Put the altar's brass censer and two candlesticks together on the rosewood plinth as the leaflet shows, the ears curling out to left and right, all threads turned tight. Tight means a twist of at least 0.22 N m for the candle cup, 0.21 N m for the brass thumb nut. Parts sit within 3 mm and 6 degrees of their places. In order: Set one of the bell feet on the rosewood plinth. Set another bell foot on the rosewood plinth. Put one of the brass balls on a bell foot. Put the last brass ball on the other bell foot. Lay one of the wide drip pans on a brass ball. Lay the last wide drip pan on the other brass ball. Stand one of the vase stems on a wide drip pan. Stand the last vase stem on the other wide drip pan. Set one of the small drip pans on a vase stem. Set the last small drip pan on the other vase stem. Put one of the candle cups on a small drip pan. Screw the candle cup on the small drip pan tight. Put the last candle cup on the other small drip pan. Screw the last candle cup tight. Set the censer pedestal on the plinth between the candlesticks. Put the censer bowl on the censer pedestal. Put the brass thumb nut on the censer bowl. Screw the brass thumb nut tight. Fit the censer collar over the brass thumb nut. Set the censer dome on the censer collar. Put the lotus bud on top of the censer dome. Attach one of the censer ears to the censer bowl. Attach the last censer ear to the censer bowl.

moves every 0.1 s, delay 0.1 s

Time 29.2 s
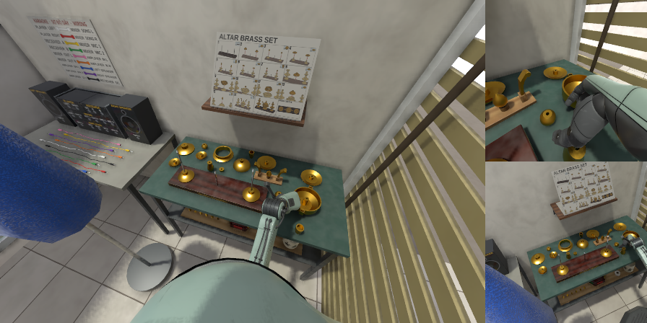C547 R551694364490586550598500521042t519514649i520597650m508552590r487548579e500670247 E488546

Ri499502500
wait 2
R500507508499500501500t500503500i500497500
R499513516t500505500i500495500
R498518519i500495500
R498515519t500504500i500495500
R498512514t500504500i500495500
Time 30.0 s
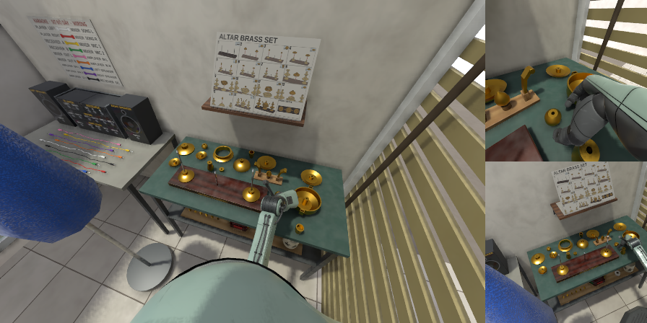C547 R550699369489587549598500521035t519518649i520593650m508552589r487548579e501669251 E488546

R498508510500500500500t500504500i500495500
R498505506t500505500i500495500
R499504504t500505500i500495500
Rt500505500i500495500
Rt500505500i499501500
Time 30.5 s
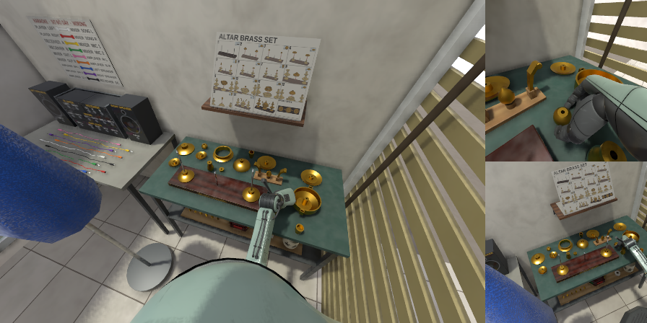C547 R550703375489587548598500521026t519524649i520586650m508552589r487548579e502668255 E488546

Rt500504499i500497499
Rt501510498i501489498m500500498r500500498
Rt501515496i502482496m500500496r500500496
Rt502517496i503481496
Rt502518496i503481496m500500496r500500496
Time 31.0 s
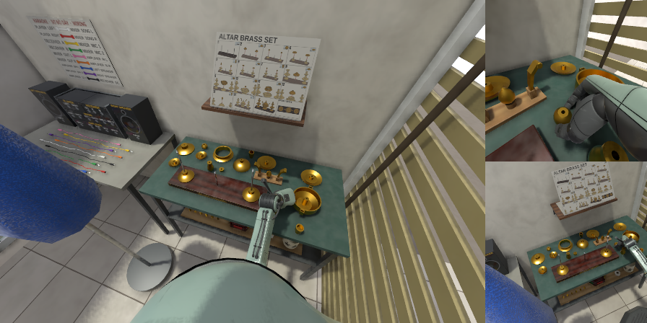C547 R549704375489587548598500521022t519527649i520584650m508552587r487548576e502668255 E488546

Rm500500496r500500497
R499498500m500500496r500500497
R499491500500499500500m500500496r500501497
R497482500500497500500
R492470499500495500500m500500496r500501497
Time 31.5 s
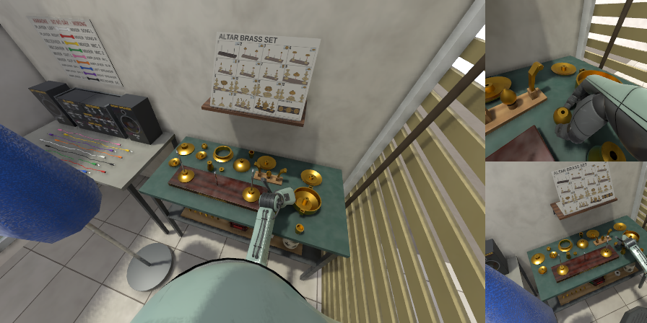C547 R549701375488587548597500523022t519527649i520583650m508553581r487549571e502668255 E488546

R486460498500494500500
R484453498500494500500m500501497r500501497
R484450499500493500500
R485448499500493500500
R485447499499493501500m500501499r500501499
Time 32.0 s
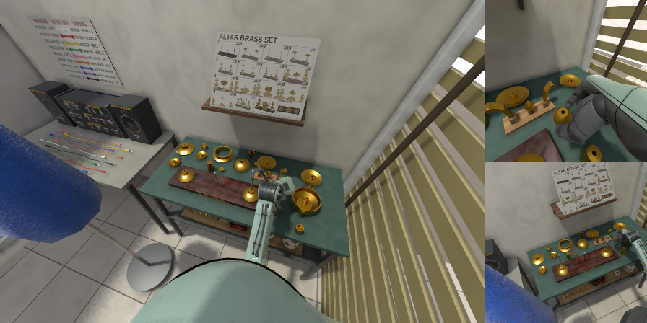C547 R541678374484587547594500533022t519527649i520583650m508553576r487550568e502668258 E488546

R485447499499492501500
R485447499500492500500
R483448499500491500500
R479450499499490501500
R471455500499489501500
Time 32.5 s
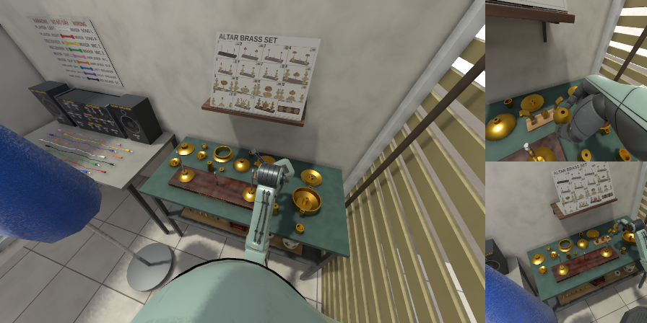C547 R532649373477587544588500547023t519527649i520583650m508554576r487551567e505664271 E488546

R465464500500487500500
R462481500500486500500
R465497499500488501500
R477506499500492501500
R490508500500495501500
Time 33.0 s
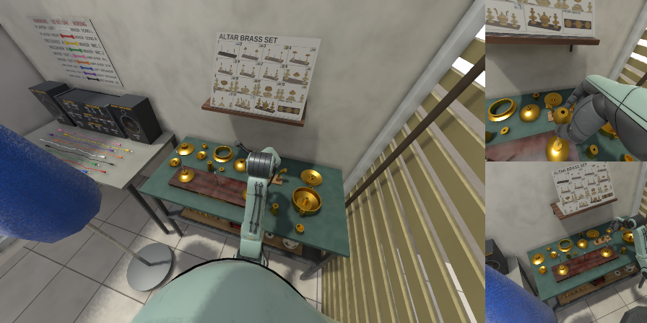C547 R514638372468587538576500565023t519527649i520583650m508554576r487551567e504661280 E488546

R497506500
hold
R500500500500500500500
R500499500
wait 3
R500501500
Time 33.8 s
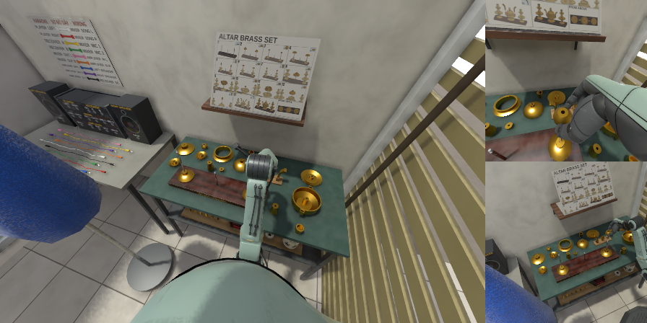C547 R512640372466587536574501567023t519527649i520583650m508554576r487551567e503662278 E488546

R500503500
R501504499
R501504499
R500504500
R500504500
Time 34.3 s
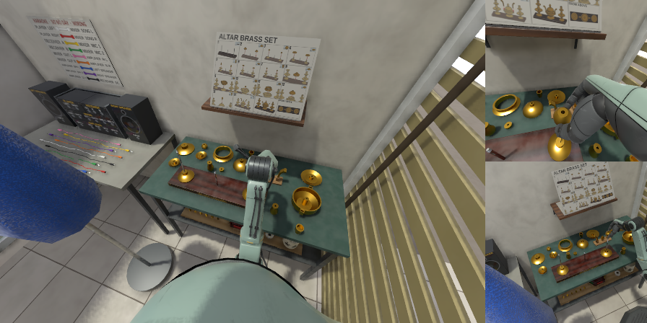C547 R512642372466587536574501567023t519527649i520583650m508554576r487551567e503662277 E488546

R500505500
R500505500
hold
hold
hold
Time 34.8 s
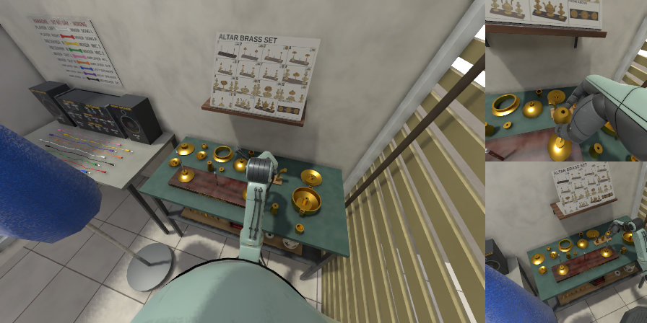C547 R512644373466587537574500567023t520527649i520583650m508554576r487551567e503663275 E488546

hold
hold
hold
R499508499
R499519498
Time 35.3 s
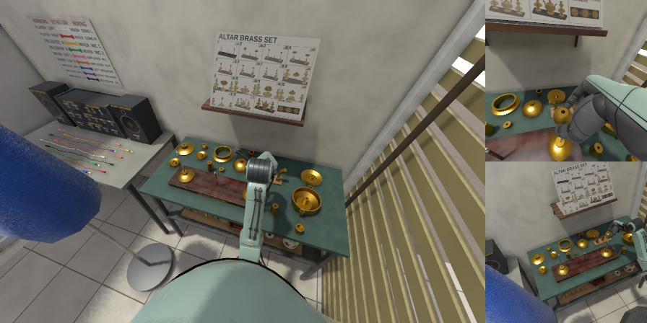C547 R512645373466587537574500567023t519527649i520584650m508554576r487551567e503663275 E488546

R499532498
R498543498
R498550498
R499553498
R499550498
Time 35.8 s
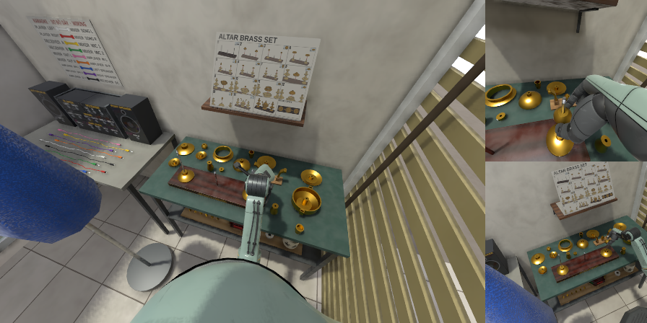C547 R512666372466587536574501567022t519528648i520584650m508554576r487551567e500667261 E488546

R499543498
R499531498
R499519498
R499510498
hold
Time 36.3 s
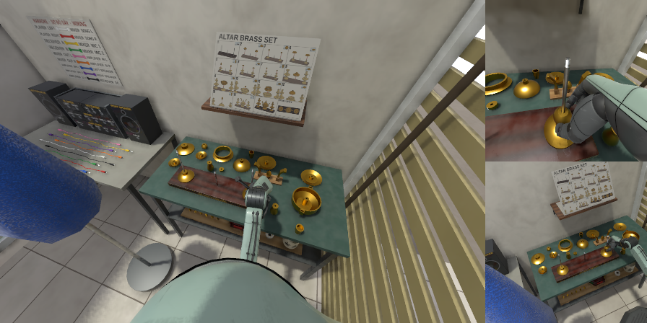C547 R512683372466587537574500567022t520528648i520584650m508554576r487551567e499669250 E488546

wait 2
R498501499t501508499i501490498
R498502499t501500500i500499500
Rt500499500i500501500
Rt500499500
Rt500499500
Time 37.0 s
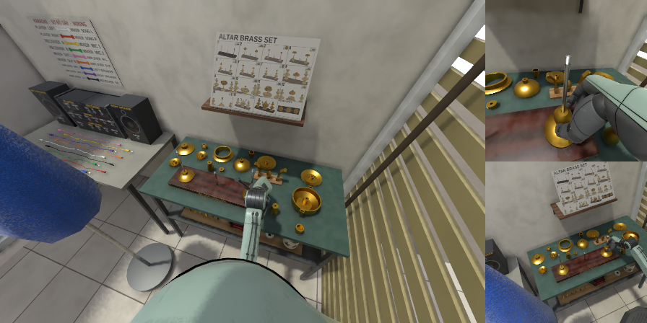C547 R512684372466587537574500567024t520527649i520587651m508554576r487551567e499669250 E488546

R501500499t500498500i500499500
R505496493t500495500i500503500m500500501r500500501
R510491487t500492500i500508499m500499506r500498506
R514487482500501500500t500490500i500511499m500499507r500497508
R512485478500502500500t500491500m500500507r500497508
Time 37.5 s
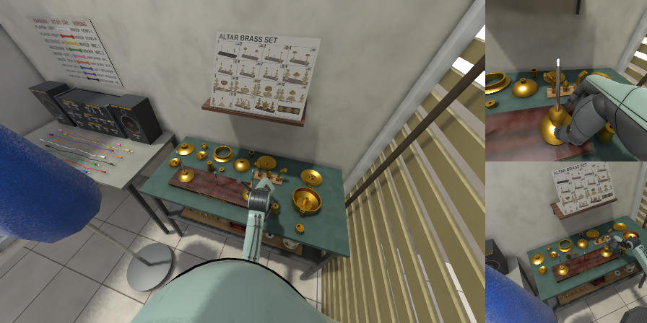C547 R515681368466587537574500567033t520521649i520593650m508554579r487550571e499669248 E488546

R495483477500507500500t500495500i500504500m500500507r500499506
R476482478500513500500m500499506r500500504
R465486485499514500500m500499505r500501503
R461491493499512500500i500499500
R459496501500509500500r500500501
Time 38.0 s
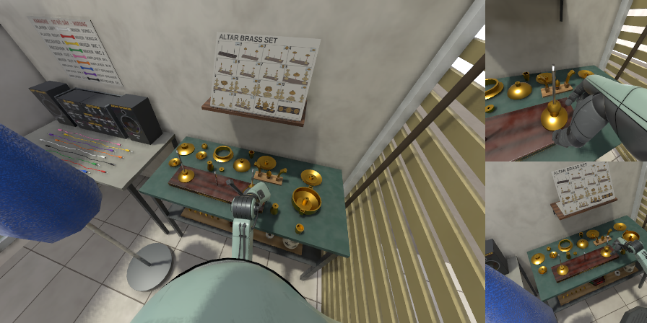C547 R507673358474587542585500552042t520514649i520599650m508552589r487549579e497670241 E488546

R457502512500505500500
R457507524499500500500
R465511537500493500500
R478514546500487501500
R492513551500486501500
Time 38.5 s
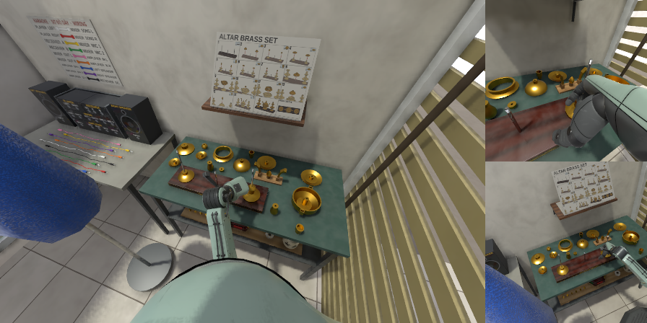C547 R486676370475587542585500552042t520514649i520598650m508552590r487548580e494669251 E488546

R502510553500487501500
R509507550501490500500
R512504544501494500500
R511502532501497500500
R508500520
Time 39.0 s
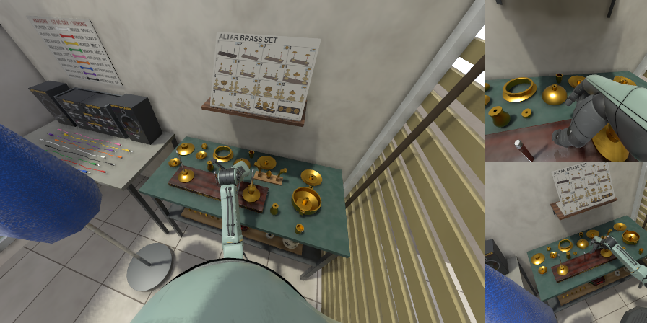C547 R488681396467587536574501567042t520514649i520598650m508552590r487548580e494665271 E488546

R504499509
hold
R501500500
hold
hold
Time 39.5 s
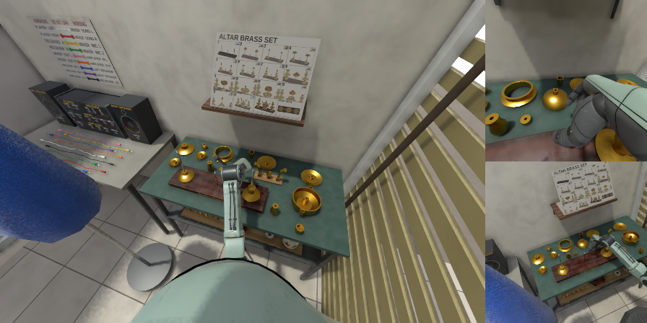C547 R489681400467587536574500567042t520514649i520598650m508552590r487548580e494663275 E488546

hold
B504500500
B515500500
B528500500
B539500500
B546500500
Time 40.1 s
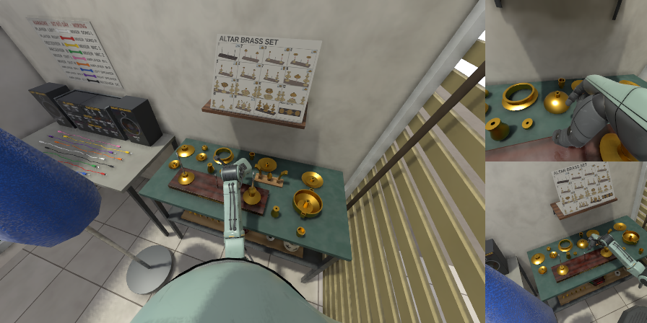C547 R489680401466587537574500567042t520514649i520598650m508552590r487548580e494663277 E488546

B551500500
B552500500
B550500500
B544500500
B534500500
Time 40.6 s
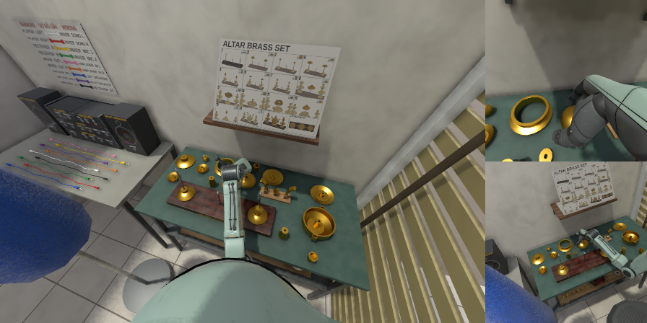C547 R489681400467587537574500567042t520514649i520598650m508552590r487548580e494663275 E488546

B523500501
hold
hold
hold
hold
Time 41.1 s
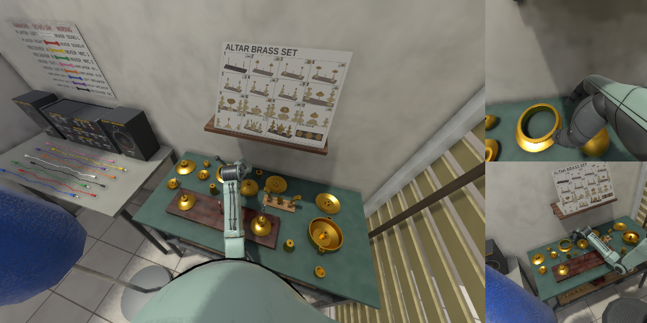C547 R489681400467587536574500567042t520514649i520598650m508552590r487548580e494663275 E488546

hold
R492503506
R483503510
R472506516
R464509522
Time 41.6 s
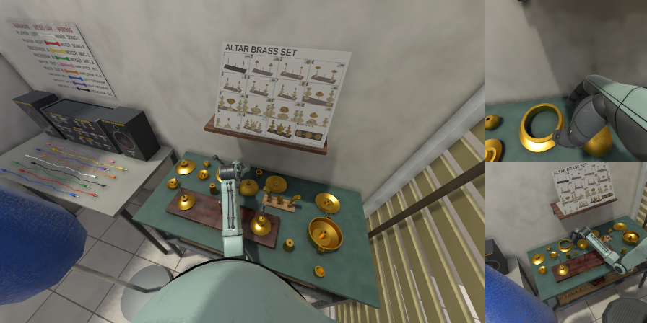C547 R486682402466587537574500567042t520514649i520598650m508552590r487548580e493662277 E488546

R458511526
R455511528
R455512528
R457513527
R463515523
